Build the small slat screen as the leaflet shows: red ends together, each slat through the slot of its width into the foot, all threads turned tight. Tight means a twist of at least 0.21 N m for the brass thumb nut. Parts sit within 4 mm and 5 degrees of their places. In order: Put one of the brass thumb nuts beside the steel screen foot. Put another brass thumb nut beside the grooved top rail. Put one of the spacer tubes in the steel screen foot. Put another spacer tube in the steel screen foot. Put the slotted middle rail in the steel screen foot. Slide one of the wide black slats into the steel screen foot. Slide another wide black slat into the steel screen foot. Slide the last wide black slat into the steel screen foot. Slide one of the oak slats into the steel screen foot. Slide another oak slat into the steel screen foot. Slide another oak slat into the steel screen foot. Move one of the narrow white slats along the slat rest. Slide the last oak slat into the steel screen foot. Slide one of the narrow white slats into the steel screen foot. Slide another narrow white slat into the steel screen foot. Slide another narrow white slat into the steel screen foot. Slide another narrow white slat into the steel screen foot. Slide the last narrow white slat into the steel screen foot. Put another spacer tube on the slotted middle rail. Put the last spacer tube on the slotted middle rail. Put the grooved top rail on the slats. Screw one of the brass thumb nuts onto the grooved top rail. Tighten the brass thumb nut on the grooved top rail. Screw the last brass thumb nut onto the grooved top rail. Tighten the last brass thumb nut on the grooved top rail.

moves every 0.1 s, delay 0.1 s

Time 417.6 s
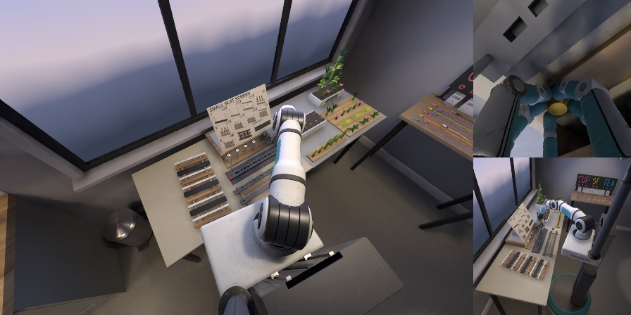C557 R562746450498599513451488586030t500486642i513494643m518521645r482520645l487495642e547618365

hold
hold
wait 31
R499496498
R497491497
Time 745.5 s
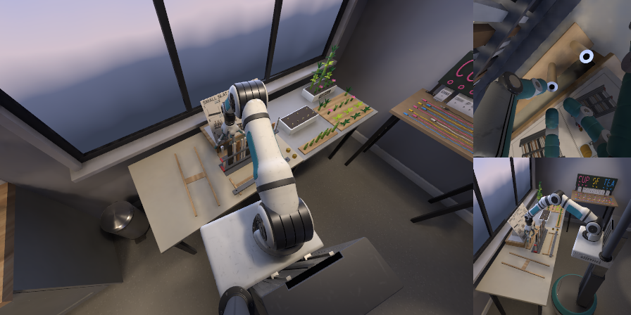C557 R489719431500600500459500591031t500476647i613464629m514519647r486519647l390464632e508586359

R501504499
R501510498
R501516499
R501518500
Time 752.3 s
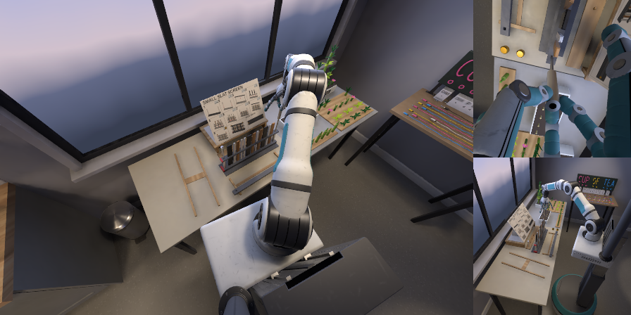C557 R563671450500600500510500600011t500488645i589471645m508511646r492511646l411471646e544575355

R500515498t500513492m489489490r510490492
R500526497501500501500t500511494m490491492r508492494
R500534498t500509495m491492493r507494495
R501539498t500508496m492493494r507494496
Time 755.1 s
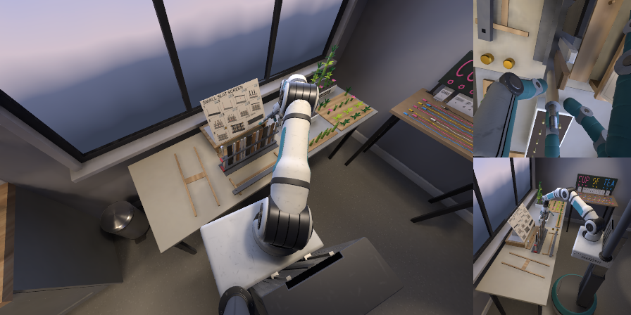C557 R563700449499600501510499600030t500477647i611464631m514519647r487519647l389464631e546589361

R499492498i502499498
Rl498499498
hold
R500500499
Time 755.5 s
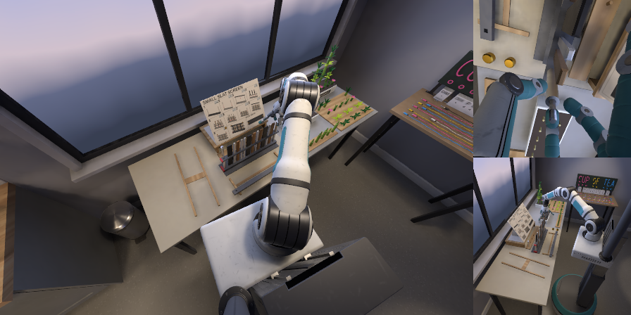C557 R563698450499600502510499600031t500477647i613463629m514519647r487519647l390464632e546587360

R500497499l499500499
R500484498
R500469499
R500459499499498499500l498499498
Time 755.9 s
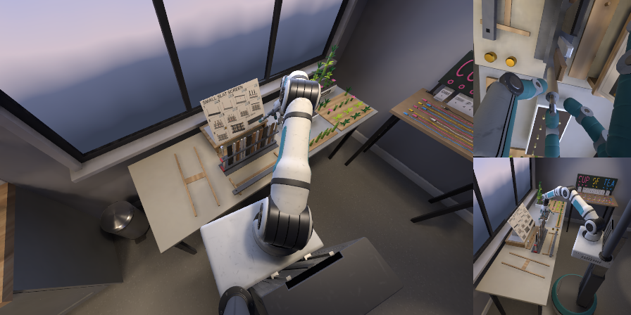C557 R563696449499600501510499600031t500477647i613463629m514519647r487519647l388464630e546586359

R500455499499494499500
R499456500499489499500l498499498
R499460499499484500500
R498463498500482500500
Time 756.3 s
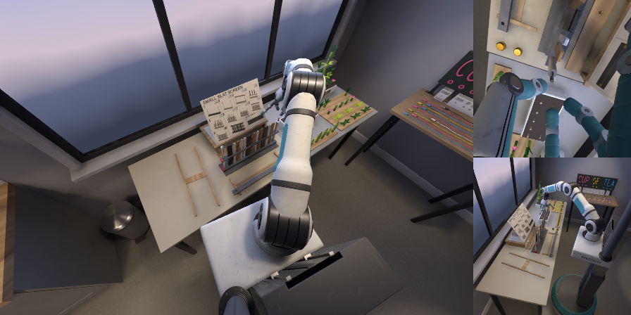C557 R563675450500600500497500600031t500477647i613463629m514519647r487519647l387463629e545577356

R497466497500482500500
R492470496500482500500
R487475495500482500500
R480482493500482500500
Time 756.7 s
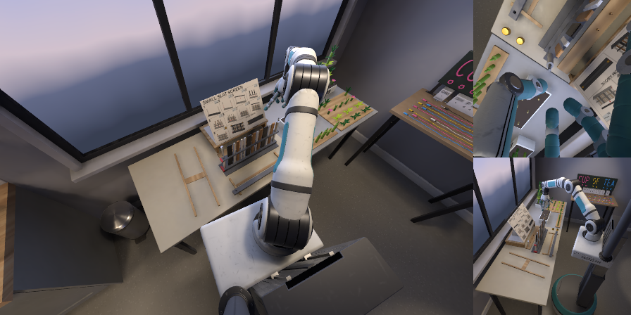C557 R560661449500600500469500595031t500477647i613463629m514519647r487519647l387463629e543570353

R475487491500482500500
R470492489500483500500
R467496488500483500500
R465499487500482500500
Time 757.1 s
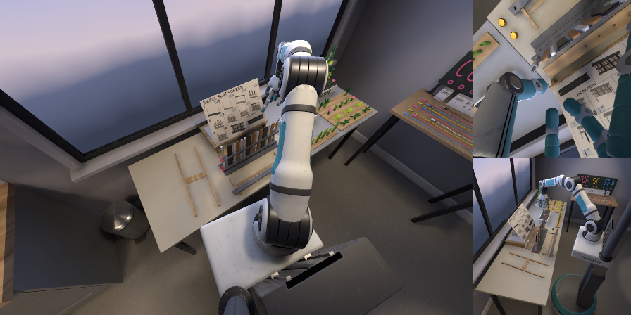C557 R549657445500600501444500583031t500477647i613463629m514519647r487519647l387463629e538564349

R464499487499482500500
R465499488500482500500
R465499488500482500500
R465499487500482501500
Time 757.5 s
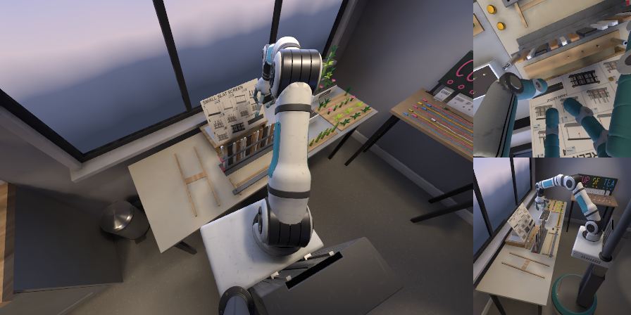C557 R533657440500600500423500564031t500477647i613463629m514519647r487519647l387463629e532558345

R465499488500482501500
R465499488500483500500
R465499488500483500500
R465499487500482500500
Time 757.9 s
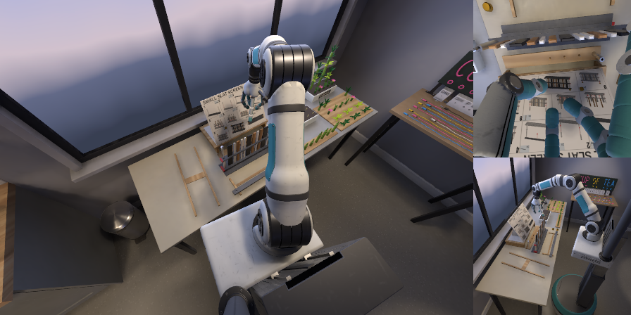C557 R517657435500600501409500541031t500477647i613463629m514519647r487519647l387463629e526555341

R465499487500482500500
R466498488500482500500
R466499488499482501500
R465499488499482501500
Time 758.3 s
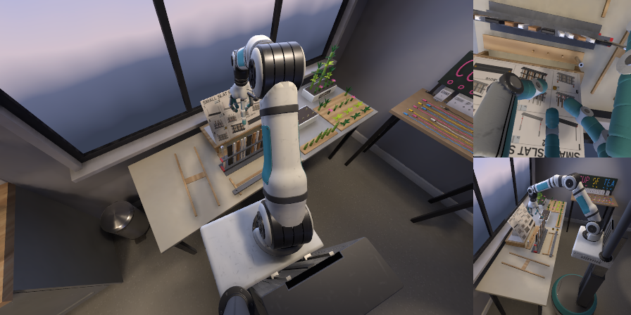C557 R502656430500600500401500514031t500477647i613463629m514519647r487519647l387463629e520552338

R466499488500482500500
R467500488500482500500
R468502488500483501500
R472506490500483501500
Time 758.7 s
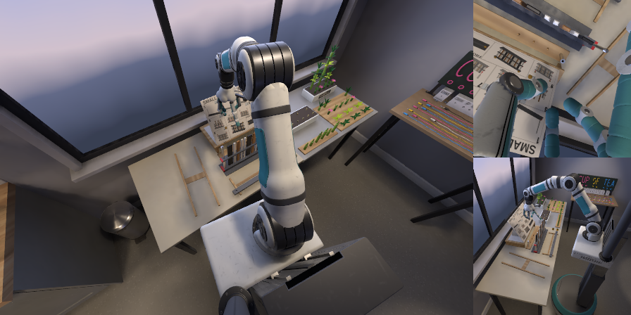C557 R488657425500600500401500489031t500477647i613463629m514519647r487519647l387463629e514552336

R477510492500482500500
R483517494500482500500
R488523495500482501500
R494529497500482501500
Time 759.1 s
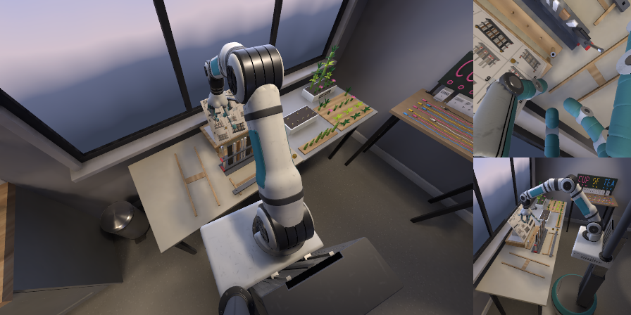C557 R477662422500600500407500462031t500477647i613463629m514519647r487519647l387463629e509553336

R499533498500482500500
R501535499500482500500
R501536499501483500500
R501536499501483501500
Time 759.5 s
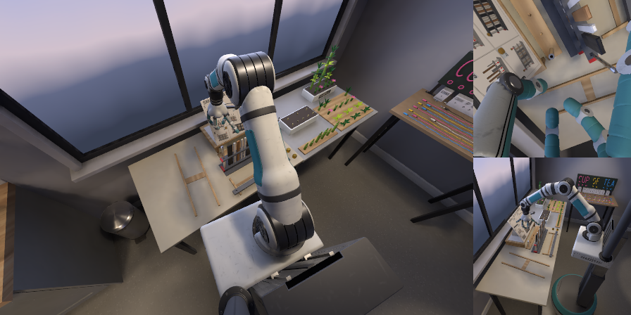C557 R475678421500600500424500435031t500477647i613463629m514519647r487519647l387463629e506559341

R501536499500482501500
R502535500500482500500
R502536500501482500500
R501536499501482500500
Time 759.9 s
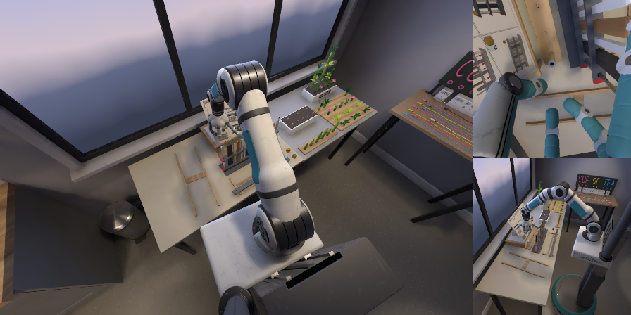C557 R475695421500600500445500417031t500477647i613463629m514519647r487519647l387463629e504567347

R501536499500483500500
R501535499500483500500
R501534499501483501500
R501527499501486501500
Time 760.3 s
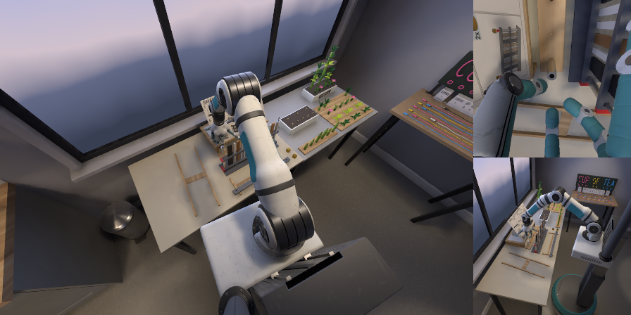C557 R475712421500600500469500405031t500477647i613463629m514519647r487519647l387463629e502577352

R501519500500490500500
R501509499500495500500
R501502499
hold
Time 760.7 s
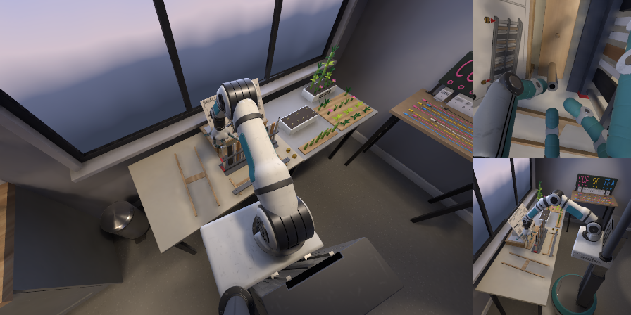C557 R475719421500600500482500402031t500477647i613463629m514519647r487519647l387463629e501583355

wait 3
R502499500
hold
R502499500
hold
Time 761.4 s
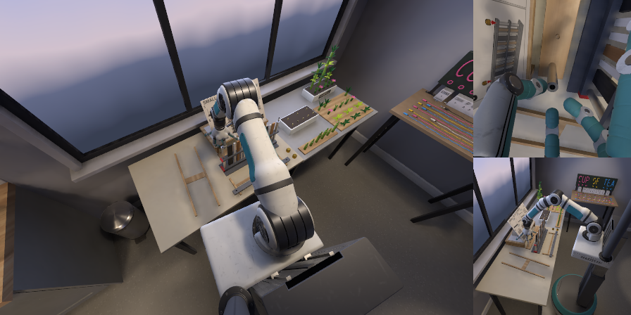C557 R475719421500600500481500402031t500477647i613463629m514519647r487519647l387463629e501583355

hold
hold
R500505499
R500511499
R501516499
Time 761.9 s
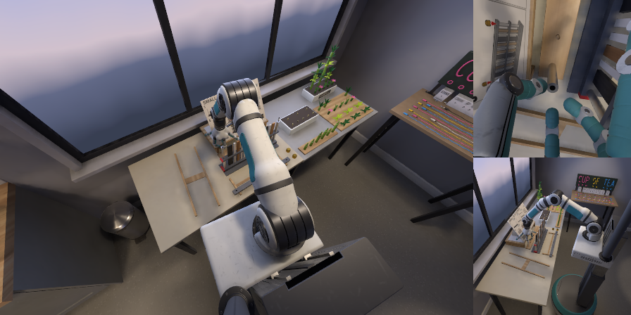C557 R475720421500600500481500402031t500477647i613463629m514519647r487519647l387463629e501584355

R501519498
R501516498501499500500
R501511499
R501505500500500500500
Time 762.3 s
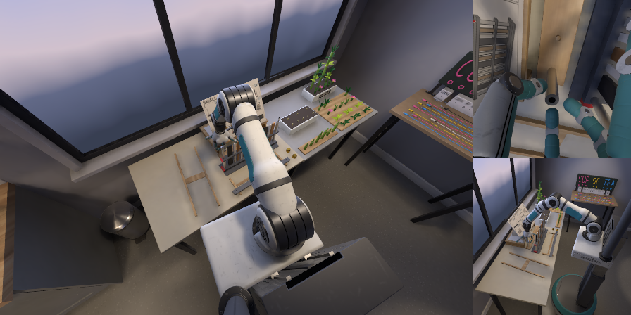C557 R475727421500600500481500402031t500477647i613463629m514519647r487519647l387463629e500589357

hold
R501499499
Rt500502500m499499500r501498500
Rt500506500m497496500r503496500
Rr503496500
